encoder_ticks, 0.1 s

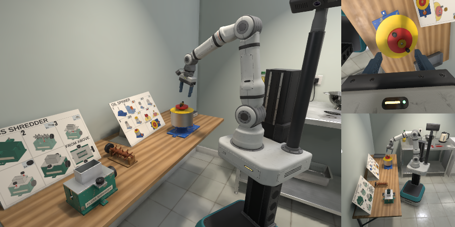R joints 77 3 114 -1 49 91, 162 -447 297, 4 -23 -97, 22 -95 24, 76. Torso joints 485. Base. Camera 797 574 542, -43 -85 -31, -89 46 -2
2923,2086,3349,2038,2603,3082,76,485,0,0,2048

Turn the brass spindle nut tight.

2923,1983,3431,2041,2515,3082,94,485,0,0,2048
